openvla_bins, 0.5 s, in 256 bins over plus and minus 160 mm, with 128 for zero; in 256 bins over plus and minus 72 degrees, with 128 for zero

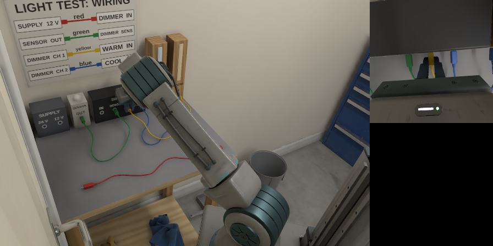R -224 -60 1193, -25 52 82, 87 -26 43, 12. Base. Camera 1616, 8 -78 -62

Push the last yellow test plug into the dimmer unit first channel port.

128 129 127 128 127 128 59 128 128 128
